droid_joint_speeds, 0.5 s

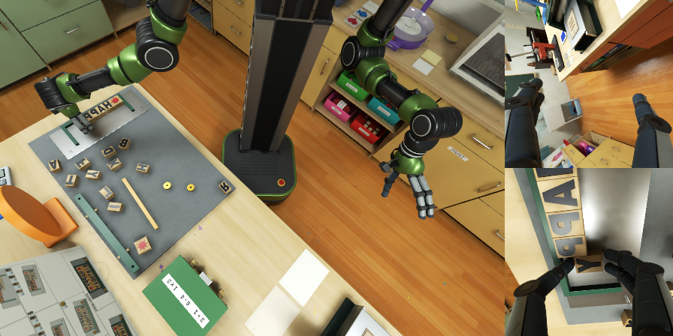R joints 77 22 51 -40 -58 -103, 140 -749 34, 1 1 -100, 72 69 1, 43, tips 0 -30 145, 12 30 147, -12 30 147. L joints 10 -12 124 0 -100 -1, 495 294 252, 77 14 -62, -61 -9 -78, 126, tips 0 75 145, 12 -74 147, -12 -74 147. Torso joints 766. Base. Camera 679 -203 869, -41 10 -91, 2 99 10

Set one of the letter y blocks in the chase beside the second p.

[-0.09, -0.08, 0.07, -0.33, 0.01, 0.23, 0.64, 0.000, -0.002, 0.000, 0.000, 0.000, 0.000, 0.000, 0.000, 0.000, 0.00, 0.00, 0.00, 0.00, 0.00, 0.00, 0.00, 0.000, 0.000, 0.000, 0.000, 0.000, 0.000, 0.000, 0.000, 0.000, 0.000, 0.000, 0.000, 0.000]
